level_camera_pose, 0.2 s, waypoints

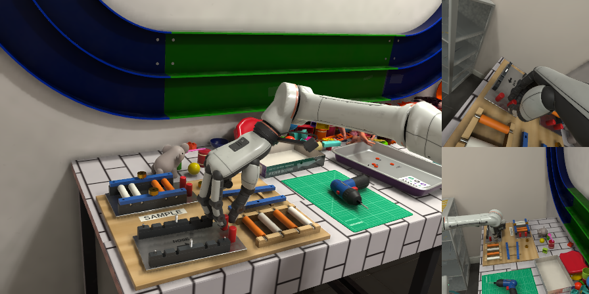R 44 483 803, -6 100 -3, -92 -7 -39, 7, tips 21 52 177, 34 81 178, 9 81 178, -14 61 80, -31 59 73. Camera 539, 2 37 93, 100 -7 0
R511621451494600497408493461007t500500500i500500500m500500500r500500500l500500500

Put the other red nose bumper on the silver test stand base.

R511622451494600497408493461000t501509497i499495498m500496498r499500500l501500500
